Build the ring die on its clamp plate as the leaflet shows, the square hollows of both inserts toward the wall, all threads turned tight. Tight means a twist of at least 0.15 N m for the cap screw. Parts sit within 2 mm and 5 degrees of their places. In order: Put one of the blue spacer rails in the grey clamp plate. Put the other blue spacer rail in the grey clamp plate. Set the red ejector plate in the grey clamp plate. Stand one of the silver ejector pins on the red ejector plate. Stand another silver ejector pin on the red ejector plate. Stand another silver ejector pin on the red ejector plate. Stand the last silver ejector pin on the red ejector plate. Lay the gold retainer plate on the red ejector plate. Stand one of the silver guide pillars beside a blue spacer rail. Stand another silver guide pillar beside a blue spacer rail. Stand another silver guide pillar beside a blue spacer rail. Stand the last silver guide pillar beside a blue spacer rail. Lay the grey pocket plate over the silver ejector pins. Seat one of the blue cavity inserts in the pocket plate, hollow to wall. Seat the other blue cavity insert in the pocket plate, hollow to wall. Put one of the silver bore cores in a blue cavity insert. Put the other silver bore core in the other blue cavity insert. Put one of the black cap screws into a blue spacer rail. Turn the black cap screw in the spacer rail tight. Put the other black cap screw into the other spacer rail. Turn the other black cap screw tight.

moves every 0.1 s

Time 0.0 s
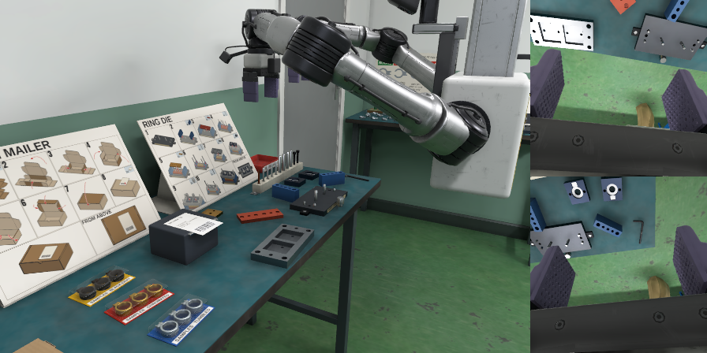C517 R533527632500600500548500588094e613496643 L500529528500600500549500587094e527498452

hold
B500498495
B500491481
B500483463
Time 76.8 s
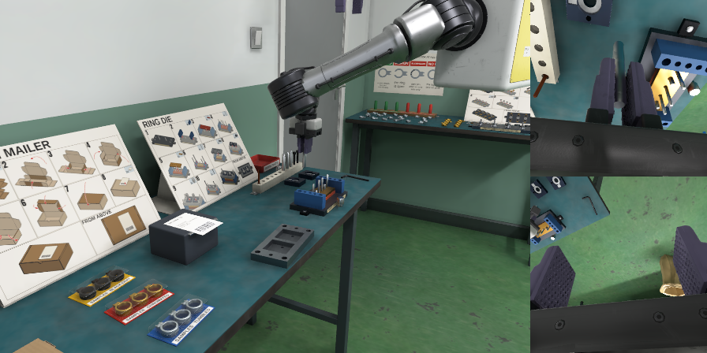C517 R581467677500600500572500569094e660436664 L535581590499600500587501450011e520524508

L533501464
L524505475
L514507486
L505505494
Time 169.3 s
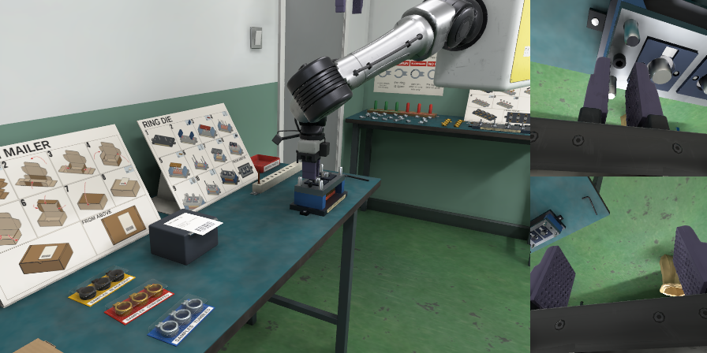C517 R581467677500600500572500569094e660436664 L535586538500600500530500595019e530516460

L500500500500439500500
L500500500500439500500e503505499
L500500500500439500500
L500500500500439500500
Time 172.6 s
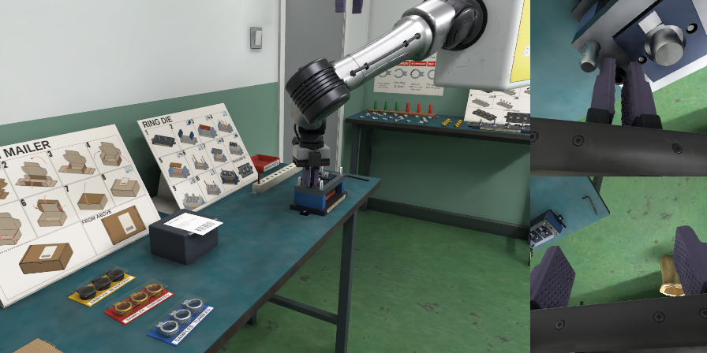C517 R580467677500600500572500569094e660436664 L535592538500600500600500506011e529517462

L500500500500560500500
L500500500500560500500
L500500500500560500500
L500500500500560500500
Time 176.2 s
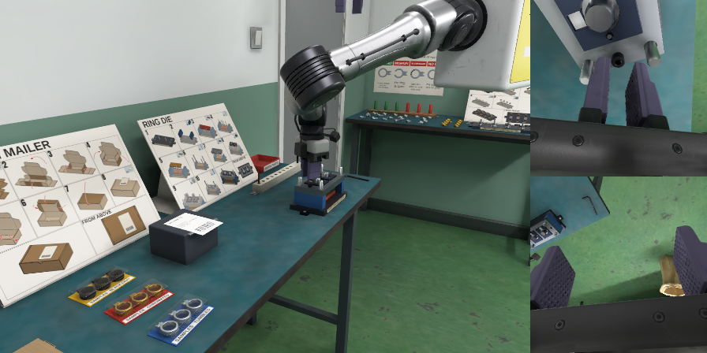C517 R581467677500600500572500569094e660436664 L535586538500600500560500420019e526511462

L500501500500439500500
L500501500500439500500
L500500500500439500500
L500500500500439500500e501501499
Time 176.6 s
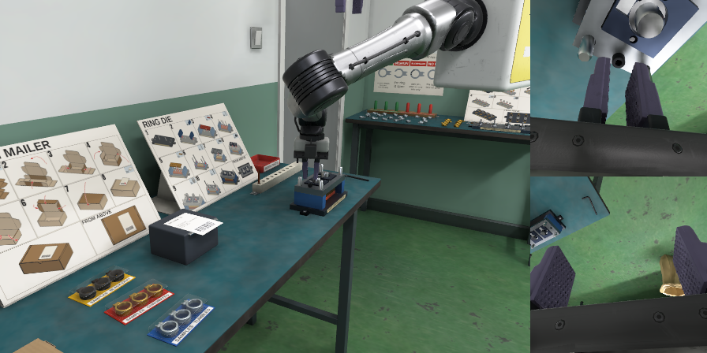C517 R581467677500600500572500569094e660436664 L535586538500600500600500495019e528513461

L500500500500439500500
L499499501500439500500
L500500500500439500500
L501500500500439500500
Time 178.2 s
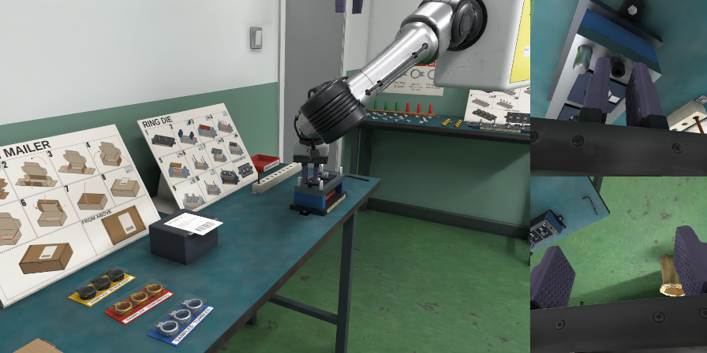C517 R581467677500600500572500569094e660436664 L535590538501600500402500517019e537526458

L501508499500497500481
L499504500
hold
hold
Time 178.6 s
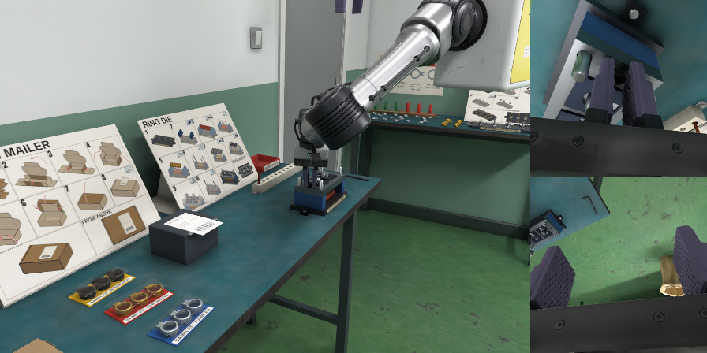C517 R580467677500600500572500569094e660436664 L535592538500600500401500517012e539529458

hold
hold
L500500500500502500500
L500500500500512500500
L500500500500525500500
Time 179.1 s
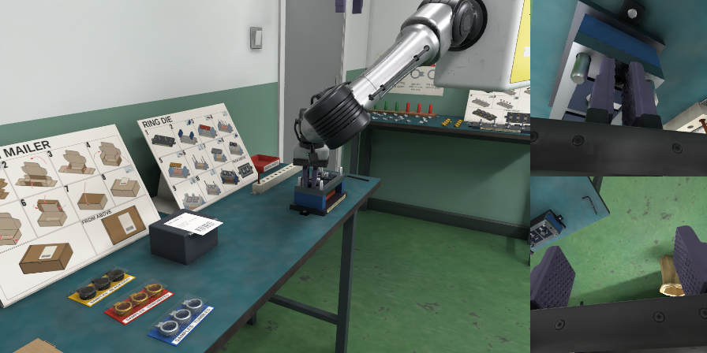C517 R581467677500600500572500569094e660436664 L535592538500600500403500523011e539529458

L500500500500541500500
L500500500500553500500
L501500500500559500500
L501500500500560500500
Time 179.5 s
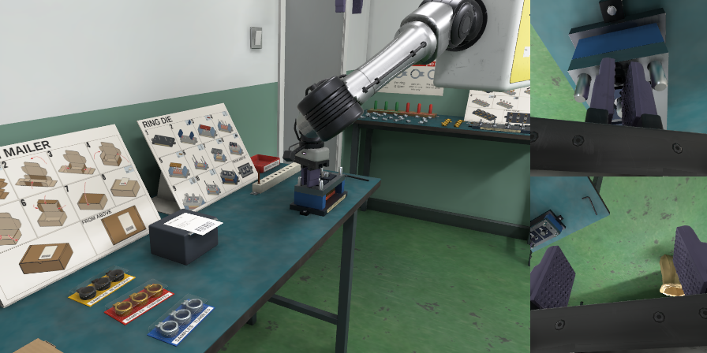C517 R581467677500600500572500569094e660436664 L535592538500600500440500580011e535525459

L501500500500560500500
L500500499500560500500
L500500499500560500500
L500500499499560500500
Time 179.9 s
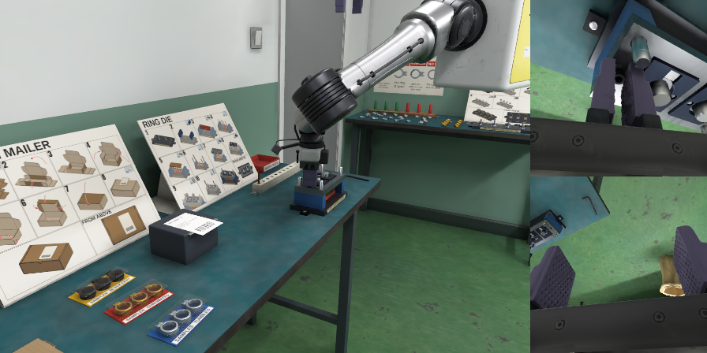C517 R581467677500600500572500569094e660436664 L535592538500600501532499595011e533521460

L500500499499560500500
L500500499500560500500
L500500499500561500500e493490504
L500500499500561500500
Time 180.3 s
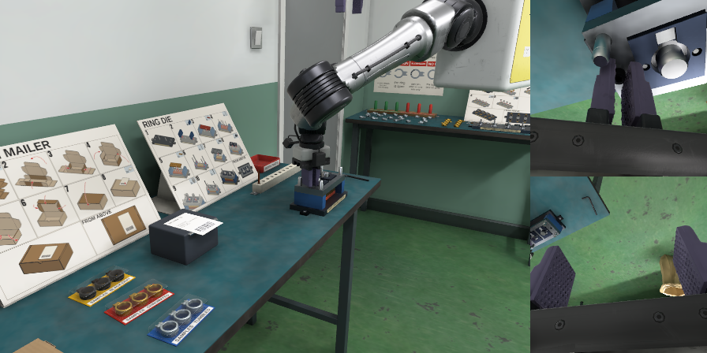C517 R581467677500600500572500569094e660436664 L535592538500600501593500537011e530518461

L500500499499560500500
L500500499499560500500
L500500499500560500500
L500500499500560500500
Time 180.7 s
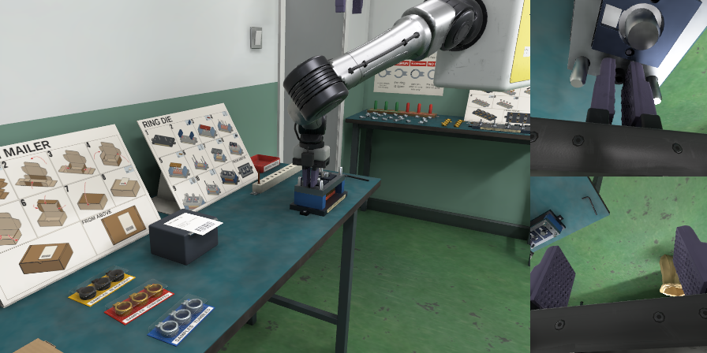C517 R581467677500600500572500569094e660436664 L535592538500600500589500454011e528516462

L500500499500560500500
L500500499500560500500
L500500499500560500500
L500500499500560500500
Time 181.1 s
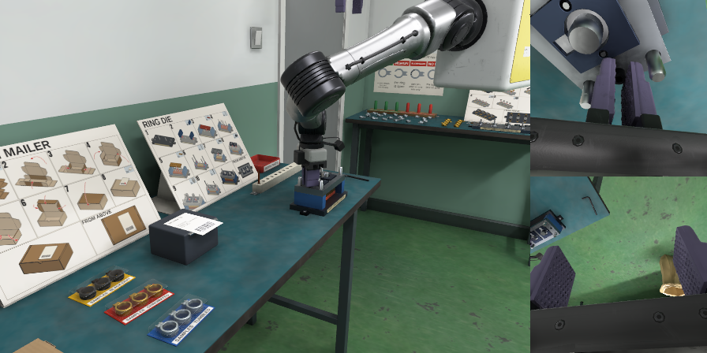C517 R581467677500600500572500569094e660436664 L535592538500600500533500406011e527514463

L500500499500560500500
L500500499500560500500
L500500499500560500500
L500500499500560500500
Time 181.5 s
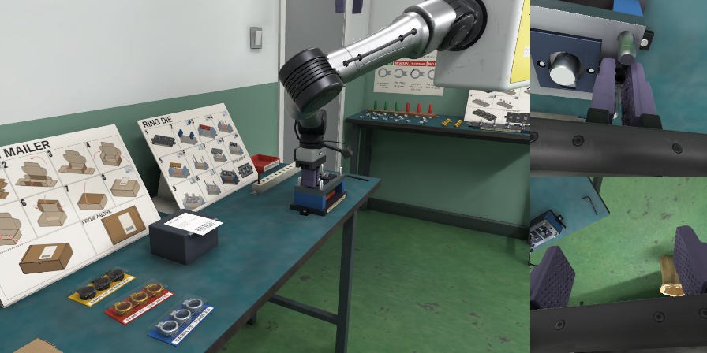C517 R581467677500600500572500569094e660436664 L535592538500600500441500419011e526512464

L500500499500560500500
L500500499500559500500
L500500499500548500500
L500500499500535500500
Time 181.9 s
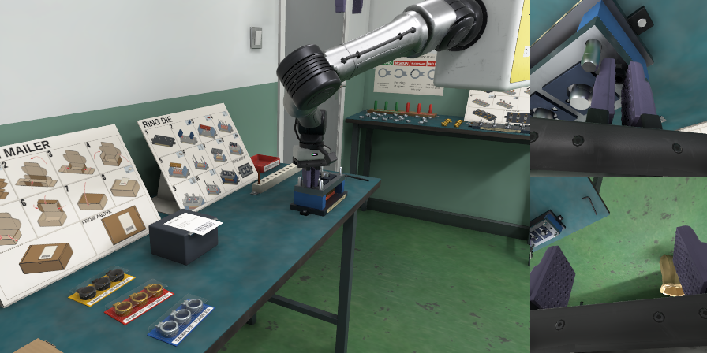C517 R581467677500600500572500569094e660436664 L535592538500600500403500476011e525511465

L500500499500519500500
L500500499500507500500e498496502
hold
hold
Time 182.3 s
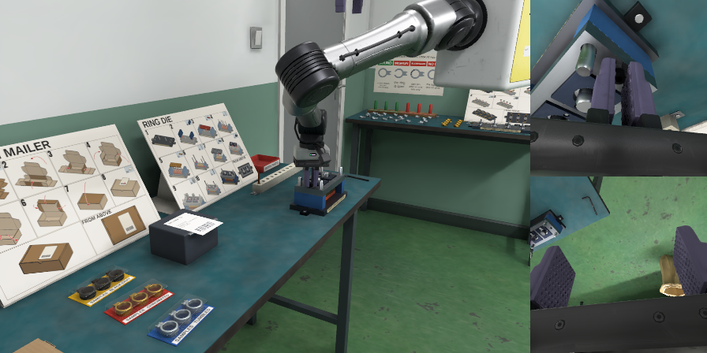C517 R581467677500600500572500569094e660436664 L535592538500600500400500493011e524510465

L500500499500499500510
L500500499500500500508
hold
hold
hold
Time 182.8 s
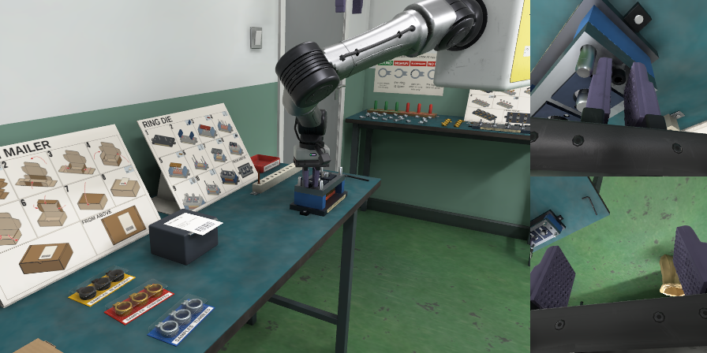C517 R581467677500600500572500569094e660436664 L535592538500600500400500494019e524510465

L500499501500499500500
L500498501
L500492501500495500500
L500487500500489500500
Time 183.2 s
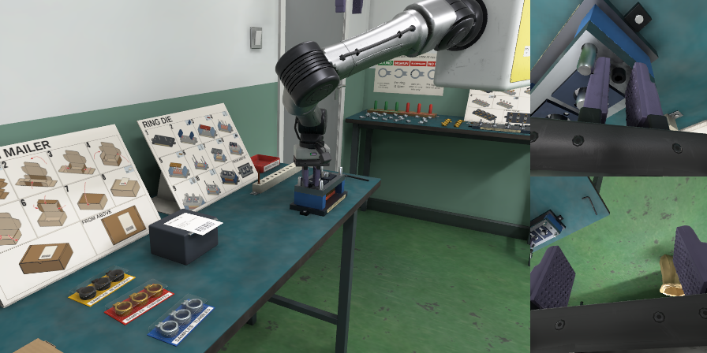C517 R581467677500600500572500569094e660436664 L535592538500600500400500492019e524509465

L500486500500476500500
L500489500500464500500
L500494500500453500500
L500498500500445500500
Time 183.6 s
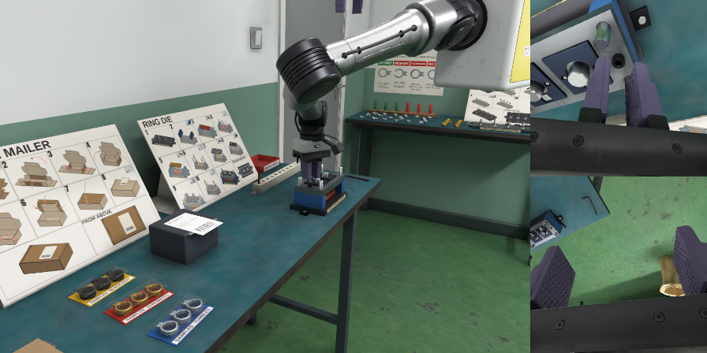C517 R581467677500600500572500569094e660436664 L535586538500600500416500446019e525508463

L500500500500441500500
L500500500500441500500
L500500500500441500500
L500500500500440500500
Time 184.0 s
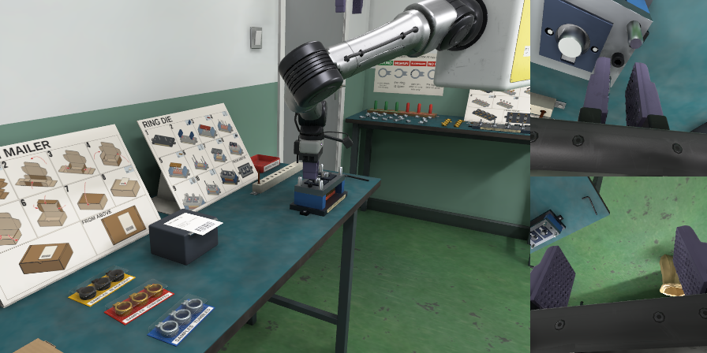C517 R581467677500600500572500569094e660436664 L535586538500600500474500404019e526509462

L500500500500441500500
L500500500500441500500
L500500500500441500500
L500500500500440500500
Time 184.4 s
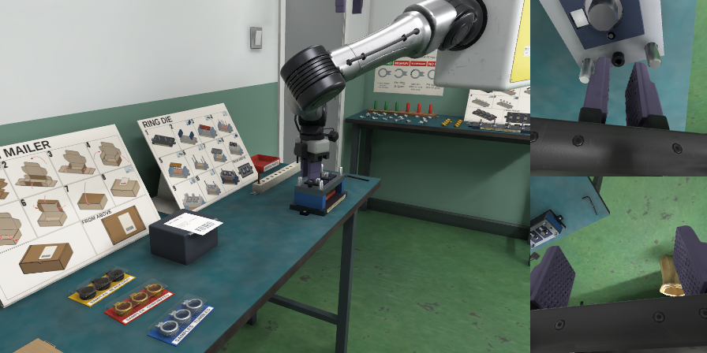C517 R581467677500600500572500569094e660436664 L535586538500600500564500423019e527511462

L501500500500440500500
L500500500500441500500e501503500
L500500500500441500500
L499500500500441500500
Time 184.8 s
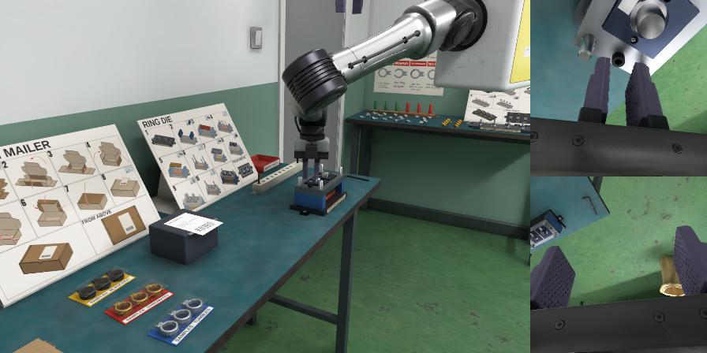C517 R581467677500600500572500569094e660436664 L535586538500600500600500498019e528513461

L500500500500441500500
L500501500500440500500
L500500500500440500500
L500500500500440500500
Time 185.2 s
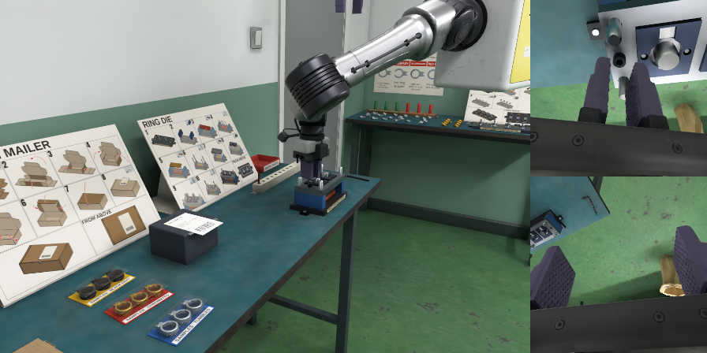C517 R581467677500600500572500569094e660436664 L535586538500600500568500574019e529515460

L500500500500441500500
L501500500500441500500
L500500500500441500500e503504499
L500500500500440500500
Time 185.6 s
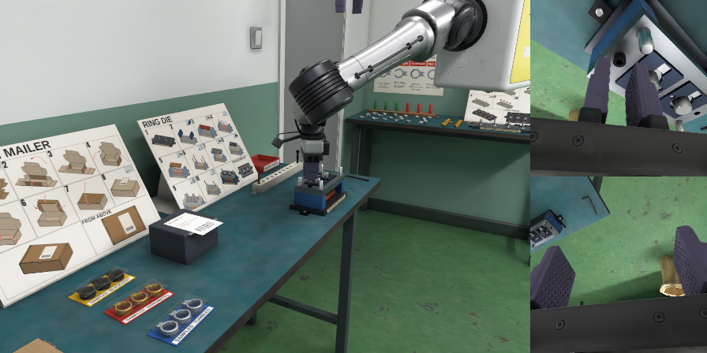C517 R581467677500600500572500569094e660436664 L535586538500600500500500600019e531518459

L499500500500440500500
L500501500500442500500
L501502500500448500500
L501504500500456500500
